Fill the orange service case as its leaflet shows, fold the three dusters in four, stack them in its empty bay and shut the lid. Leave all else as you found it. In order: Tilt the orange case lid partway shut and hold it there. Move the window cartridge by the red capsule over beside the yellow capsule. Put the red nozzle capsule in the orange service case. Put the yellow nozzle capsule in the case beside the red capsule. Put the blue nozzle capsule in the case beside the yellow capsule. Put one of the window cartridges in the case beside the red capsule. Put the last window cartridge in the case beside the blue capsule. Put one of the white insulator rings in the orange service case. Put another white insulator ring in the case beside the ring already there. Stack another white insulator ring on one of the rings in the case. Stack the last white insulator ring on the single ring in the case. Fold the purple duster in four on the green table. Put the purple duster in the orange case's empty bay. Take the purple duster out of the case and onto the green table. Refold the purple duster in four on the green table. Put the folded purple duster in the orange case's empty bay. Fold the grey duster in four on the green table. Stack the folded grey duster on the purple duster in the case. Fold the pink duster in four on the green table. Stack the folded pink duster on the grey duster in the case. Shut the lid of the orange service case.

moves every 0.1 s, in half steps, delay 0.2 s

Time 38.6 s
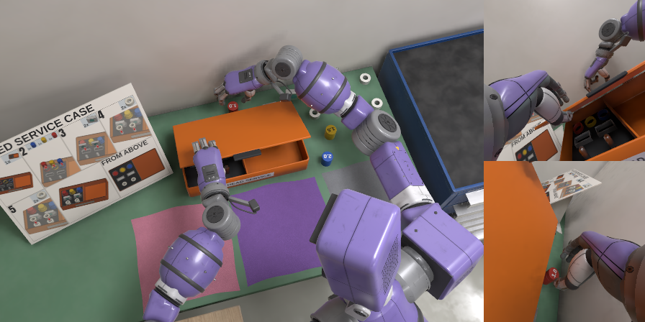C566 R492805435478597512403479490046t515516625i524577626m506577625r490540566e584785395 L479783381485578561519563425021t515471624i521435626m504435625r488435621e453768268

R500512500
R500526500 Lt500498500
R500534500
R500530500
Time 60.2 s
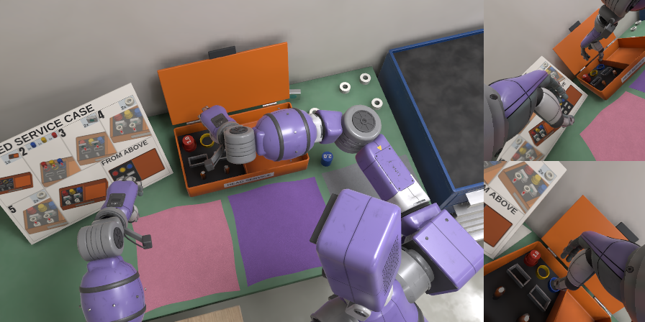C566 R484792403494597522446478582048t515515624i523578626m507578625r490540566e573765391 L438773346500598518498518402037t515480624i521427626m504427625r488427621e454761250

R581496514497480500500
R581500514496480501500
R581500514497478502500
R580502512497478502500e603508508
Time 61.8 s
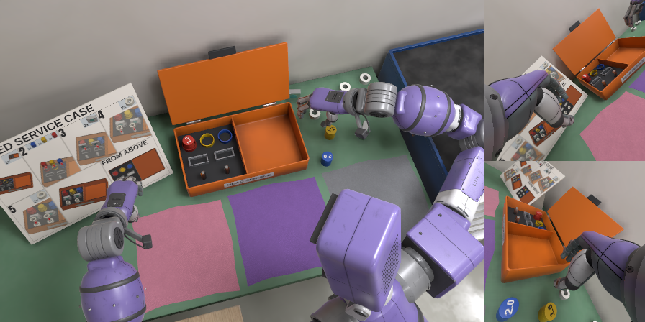C566 R553795413481598509411479540048t515515624i524578626m507578625r490540566e651775383 L438773346500598517498518402037t515480624i521427626m504427625r488427621e454761250

R548550505
R527562503499496498500
R510542500
R503516500
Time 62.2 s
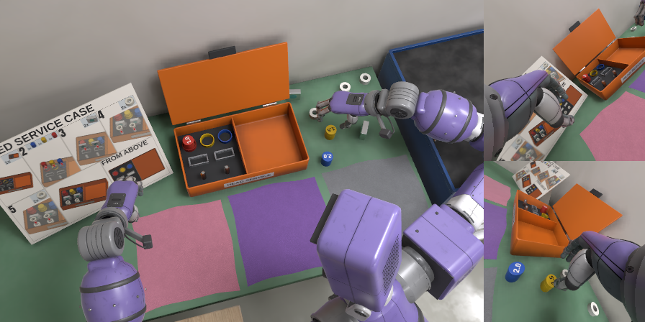C566 R561804414480598508409479535048t515515624i524578626m507578625r490540566e661774374 L438773346500598518498518402037t515480624i521427626m504427625r488427621e454761250

hold
hold
R500512500
R500524500
R502530499
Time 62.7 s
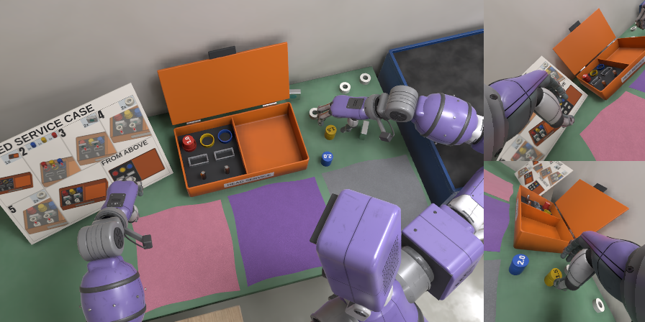C566 R562806414481598508409479535048t515515624i524578626m507578625r490540566e661775374 L438773346500598517498517402037t515480624i521427626m504427625r488427621e454761250

R502530499
R500528500
R500526500
R500516500
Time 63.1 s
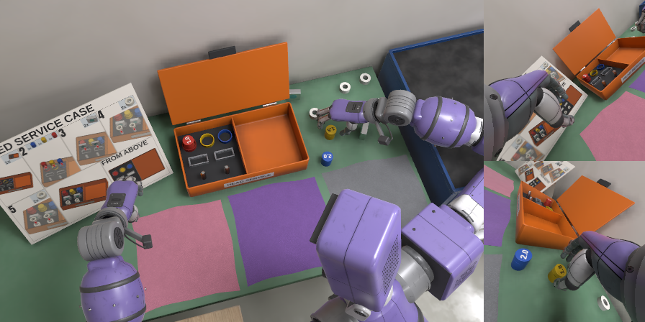C566 R562812414481598507409479535048t515515624i524578626m507578625r490540566e662775373 L438773346500598517498517402037t515480624i521427626m504427625r488427621e454761250

R500506500
hold
hold
Rt500505500i500497500m500497500
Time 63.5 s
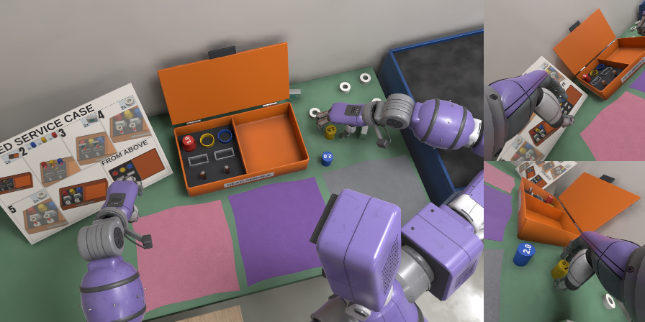C566 R562815414481598507409479535048t515515624i524578626m507578625r490540566e662775373 L438773346500598517498517402037t515480624i521427626m504427625r488427621e454761250

Rt500507500i500495500m500495500
Ri500495500m500495500
Rt500505500i500494500m500495500
Rt500504500i500494500m500495500
Rt500504500i500494500m500495500
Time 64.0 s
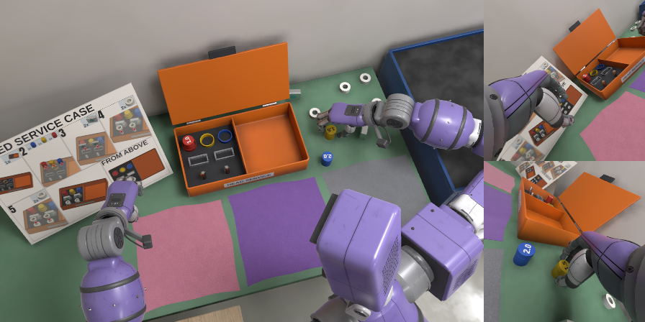C566 R562815414481598507409479535034t515523625i524571626m507572625r490540566e662775373 L438773346500598517498517402037t515480624i521427626m504427625r488427621e454761250

Rt500504500i500494500m500495500
Rt500504500i500494500m500495500
Rt500500499i500499500m500495500
Rt500506499i500497499m500498499r500500499
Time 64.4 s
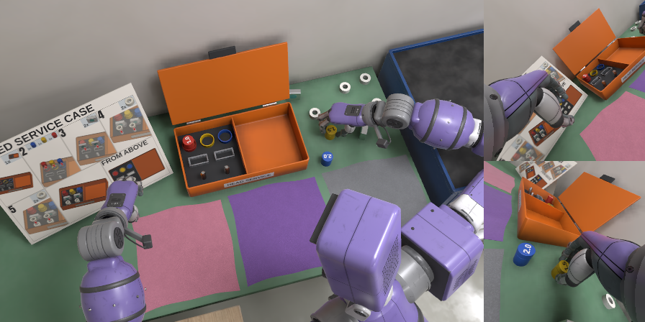C566 R562815414481598507409479535026t515525625i524566626m507567626r490540566e662775373 L438773346500598517498517402037t515480624i521427626m504427625r488427621e454761250

Rt501512497i499495498m499497498r500500497
Rt501515497i499494498m499496498
Rt501513497r500500497
Rt501513497i499493498m500494498r500500497
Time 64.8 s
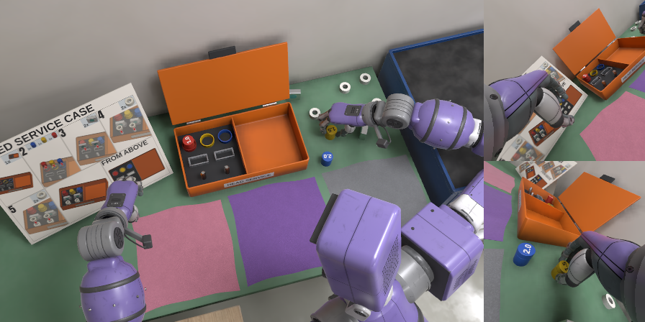C566 R562815414481598507409479535024t515527624i524565625m506567625r490540564e662775373 L438773346500598517498517402037t515480624i521427626m504427625r488427621e454761250

hold
Rt501513497r500500497
Rt501514496r500500497
R500498500m500494498
R500486500r500501497
R500470500t501514496
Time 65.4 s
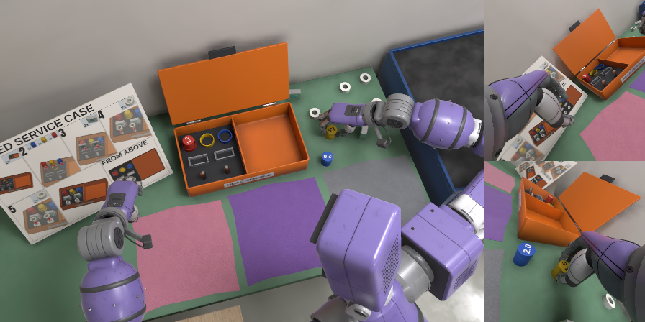C566 R562815414481598507409479535024t515527624i524565625m506566625r490540559e662775373 L438773346500598517498517402037t515480624i521427626m504427625r488427621e454761250

R500452500
R500438500r500501499
R497428500
R492430499
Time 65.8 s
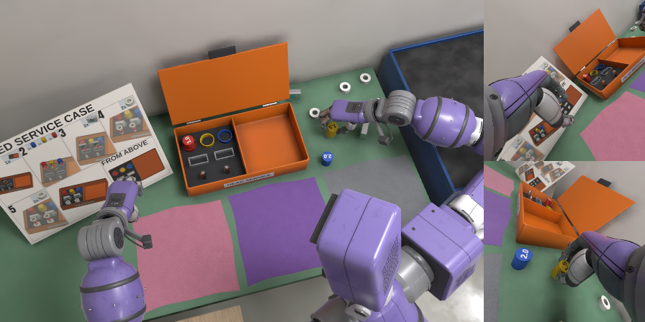C566 R562808414481598507409479535024t515527624i524565625m506566625r490541557e661774374 L438773346500598517498517402037t515480624i521427626m504427625r488427621e454761250

R472444498
R449460497
R436476496e447498543 Le502500499
R432486494e444494542
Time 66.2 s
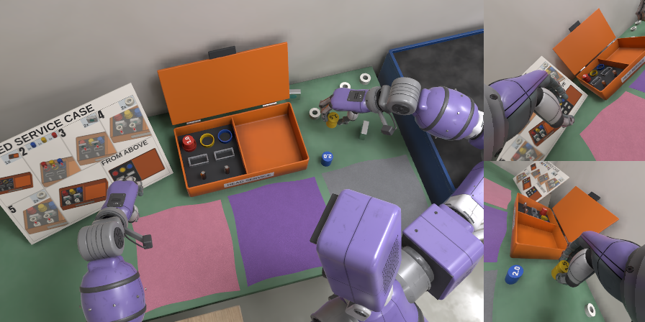C566 R556794413481598507409479535024t515527624i524565625m506566625r490542556e655775380 L438773346500598517498517402037t515480624i521427626m504427625r488427621e454761250

R428490492
R429496494
R427496493
R429498494
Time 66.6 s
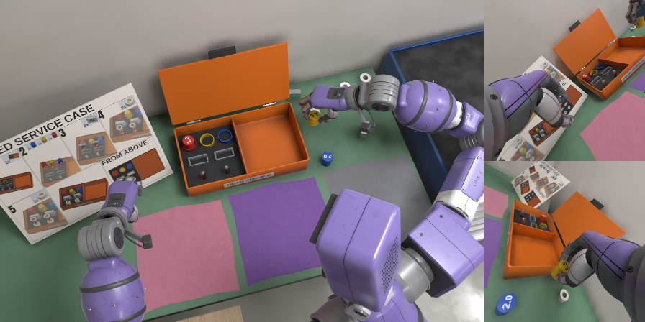C566 R544792412481598507409480535024t515527624i524565625m506566625r490542556e642774388 L438773346500598517498517402037t515480624i521427626m504427625r488427621e454761250

R429500494
R428500495
R428500495
R429500494
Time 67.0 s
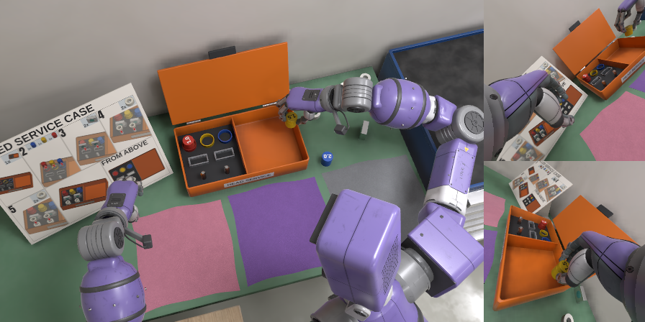C566 R528792411481598507409480535024t515527624i524565625m506566625r490542556e628774394 L438773346500598517498517402037t515480624i521427626m504427625r488427621e454761250

R429500494e433492513
R431500492e438492509
R431500492e436492506
R429502494
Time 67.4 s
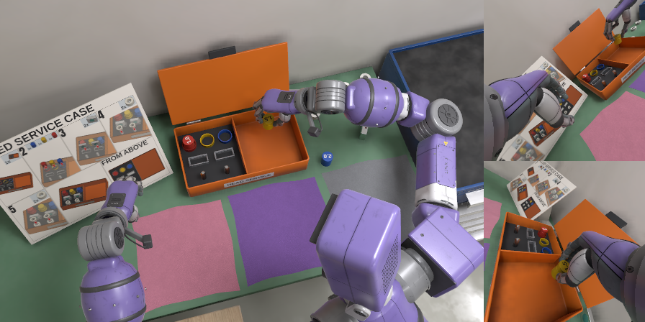C566 R513791410481598507409480535024t515527624i524565625m506566625r490542556e614773397 L438773346500598517498517402037t515480624i521427626m504427625r488427621e454761250

R428500495
R429502494
R429500494
R429502494
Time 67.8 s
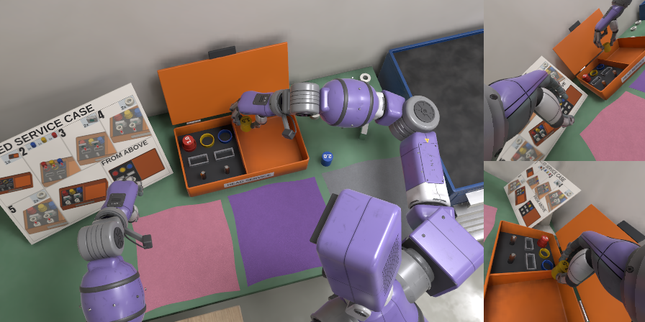C566 R498792409481598507409480535024t515527624i524565625m506566625r490542556e599772398 L438773346500598517498517402037t515480624i521427626m504427625r488427621e454761250

R431504495
R433508496
R439522497e446502486
R450540499e458510488
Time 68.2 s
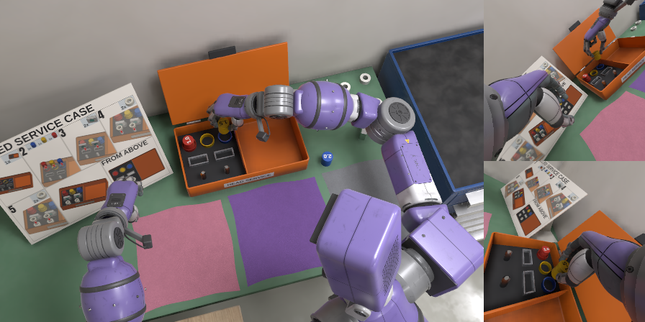C566 R483792408481598507409480535024t515527624i524565625m506566625r490542556e585772395 L438773346500598517498517402037t515480624i521427626m504427625r488427621e454761250

R470556502e481526494
R487560502e494530499
R498544501e501522502
R500516500
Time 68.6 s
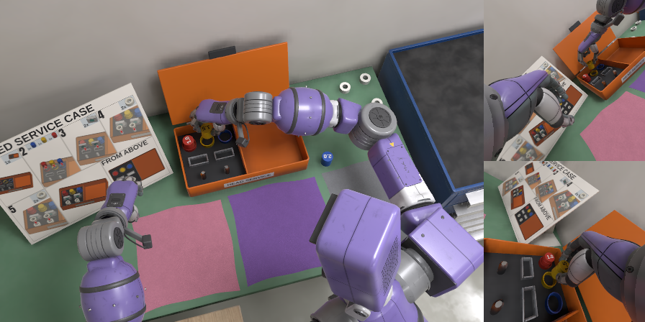C566 R474803408481598507409480535024t515527624i524565625m506566625r490542556e579776394 L438773346500598517498517402037t515480624i521427626m504427625r488427621e454761250

hold
hold
R500504500
R500506500
